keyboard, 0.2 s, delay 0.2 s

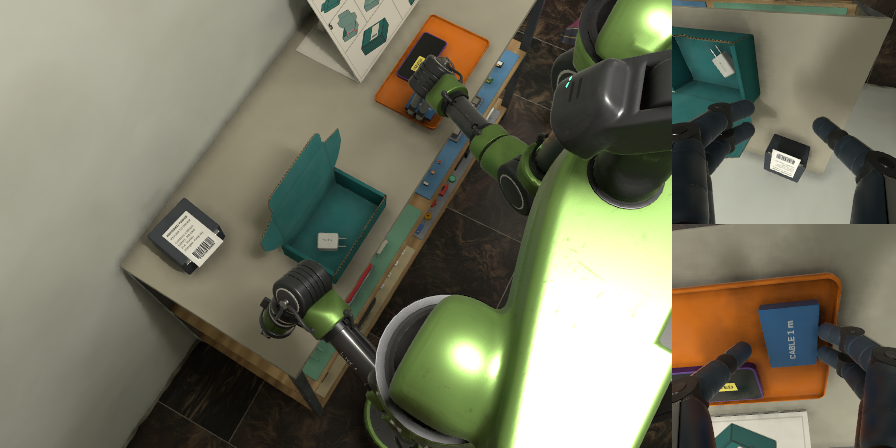R 141 1496 888, -15 98 9, -53 0 -85, 60, tips 0 -39 145, 12 39 147, -12 38 147. L -162 1344 354, -6 91 40, -57 30 -77, 53, tips 0 35 145, 12 -35 146, -12 -34 147. Base. Camera 2325, -4 93 36, 100 5 0

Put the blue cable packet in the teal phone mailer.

R> f1
